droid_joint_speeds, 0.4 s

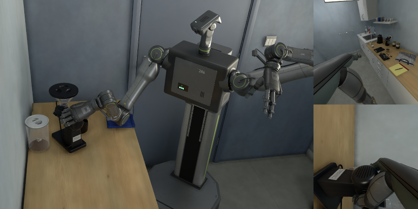R joints 33 15 113 -32 -104 -21, 656 -440 165, -5 -73 -68, 99 -13 7, 66, tips 30 12 148, 26 94 149, 6 97 150, -15 95 144, -33 93 130. L joints 40 124 131 102 -75 96, 436 415 524, 29 -28 -92, -76 -65 -4, 114, tips 18 13 147, 30 -164 124, 5 -173 131, -12 -48 79, -26 -46 71. Torso joints 738. Camera 1806 665 1300, -75 -39 -53, -52 85 10

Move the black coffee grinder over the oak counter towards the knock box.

[0.01, 0.00, 0.01, 0.00, -0.02, -0.01, 0.26, -0.026, -0.028, -0.002, -0.002, 0.035, -0.002, -0.003, 0.029, -0.002, 0.000, 0.028, 0.000, 0.002, 0.026, 0.000, -0.01, 0.01, 0.00, 0.00, 0.02, 0.00, 0.00, 0.000, 0.000, 0.000, 0.000, 0.000, 0.000, 0.000, 0.000, 0.000, 0.000, 0.000, 0.000, 0.000, 0.000, 0.000, -0.001]
